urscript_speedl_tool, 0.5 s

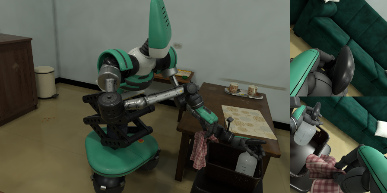R 309 502 846, 1 100 0, 92 -1 -40, 0, tips 18 49 121, 23 60 128, 3 47 123, -12 47 121, -28 49 109. L 585 611 862, 33 23 -91, -94 -3 -35, 19, tips 15 -29 124, 22 -67 125, 4 -58 124, -13 -59 121, -26 -77 109. Base. Camera 1183, 3 38 93, 100 -8 0

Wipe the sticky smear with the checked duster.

speedl(in_tool([0.000, 0.000, 0.000, 0.00, 0.00, 0.00]), a=5) # right
rq_move(255) # right
set_thumb([0.000, 0.000, 0.000]) # right
set_index([0.000, 0.000, 0.000]) # right
set_middle([0.000, 0.000, 0.000]) # right
set_ring([0.000, 0.000, 0.000]) # right
set_little([0.000, 0.000, 0.000]) # right
speedl(in_tool([-0.010, 0.003, -0.003, 0.00, 0.00, 0.00]), a=5) # left
rq_move(180) # left
set_thumb([0.001, 0.015, 0.000]) # left
set_index([-0.001, -0.013, 0.001]) # left
set_middle([0.000, -0.013, 0.000]) # left
set_ring([0.001, -0.011, 0.000]) # left
set_little([0.000, -0.012, 0.000]) # left
set_base([0.000, 0.000, 0.000])
